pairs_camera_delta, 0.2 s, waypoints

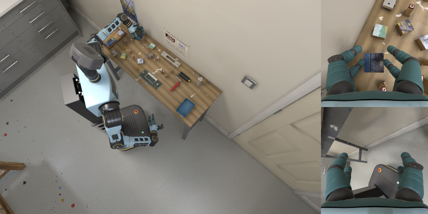R -39 120 1687, 9 -63 77, 58 66 47, 112, tips 19 -66 131, 19 66 131, -19 66 131, -19 -66 131. L -167 -609 1715, 62 45 64, -36 89 -28, 54, tips 19 35 131, 19 -35 131, -19 -30 132, -19 29 131. Base. Camera 2324, -5 -32 -95

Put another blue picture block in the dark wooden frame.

R: position x=-1 y=+1 z=-1 rotation rx=+0.1 ry=-0.2 rz=+0.0 thumb thumb_x=+0 thumb_y=+0 thumb_z=+0 index index_x=+0 index_y=+0 index_z=+0 middle middle_x=+0 middle_y=+0 middle_z=+0 ring ring_x=+0 ring_y=+0 ring_z=+0 | L: position x=-24 y=-10 z=-22 rotation rx=-0.5 ry=-3.2 rz=-10.9 grip=+1 thumb thumb_x=+0 thumb_y=+0 thumb_z=+0 index index_x=+0 index_y=+0 index_z=+0 middle middle_x=+0 middle_y=+14 middle_z=-3 ring ring_x=+0 ring_y=-14 ring_z=-3 | base forward=+0 left=+0 turn_left=+0.0
